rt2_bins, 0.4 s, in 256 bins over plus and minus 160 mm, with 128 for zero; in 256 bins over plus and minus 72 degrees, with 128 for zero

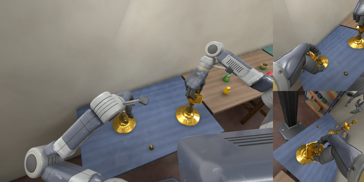R 474 -225 220, -3 -16 -99, -37 92 -14, 33, tips 15 23 124, 24 71 125, 6 71 125, -10 41 66, -22 39 59. L 414 118 303, -3 -18 -98, -99 17 0, 44, tips 15 -17 124, 23 -76 125, 7 -77 125, -10 -40 66, -21 -39 60. Base. Camera 67 128 842, 63 -7 -77, -21 -97 -8

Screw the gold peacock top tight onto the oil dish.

0 127 128 128 128 128 213 166 128 128 128 128 128 128 128 128 128 128 128 128 128 128 128 128 128 128 128 128 128 138 128 128 128 128 128 128 128 128 128 128 128 128 128 128 128 128 128 128
